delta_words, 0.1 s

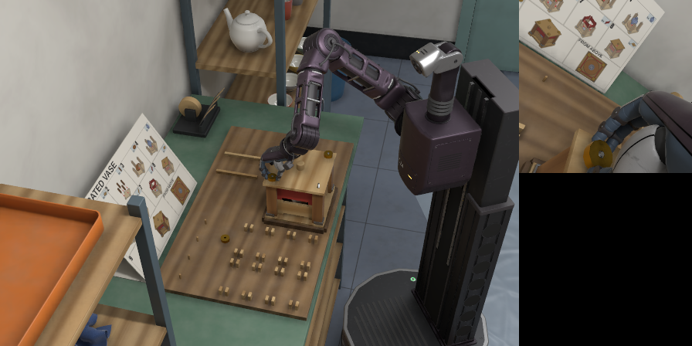R -13 1281 1411, 0 100 1, -85 0 52, 18, tips 10 25 104, 20 55 105, 6 55 105, -8 36 47, -18 35 43. Base. Camera 1468, -3 67 74, 100 4 0

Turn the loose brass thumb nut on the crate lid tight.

R up 1 near 2 cw 14 close 15t514526489i497486496m499485493r500500500l500500500 B500500500
